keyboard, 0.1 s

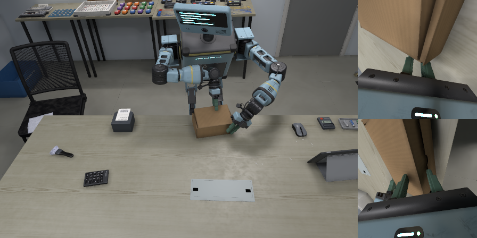R 156 1058 1289, 5 91 -42, -11 42 90, 45. L 228 1125 1147, -61 79 -7, 79 61 9, 18. Base. Camera 1169, -4 66 75, 100 6 0

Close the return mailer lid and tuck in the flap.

R> f2 i4 x1
